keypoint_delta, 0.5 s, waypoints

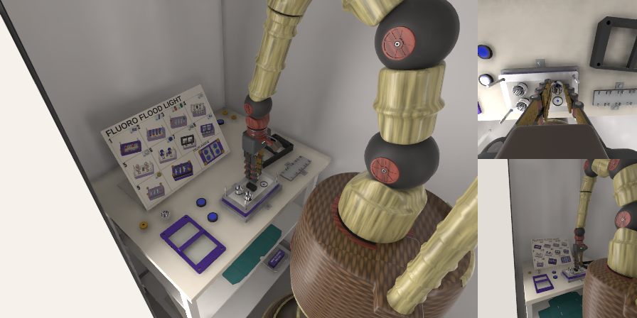R 57 703 733, 1 100 0, 66 0 75, 28. Base. Camera 775, 0 66 75, 100 0 0

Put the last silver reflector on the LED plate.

R498476499491500492507500509
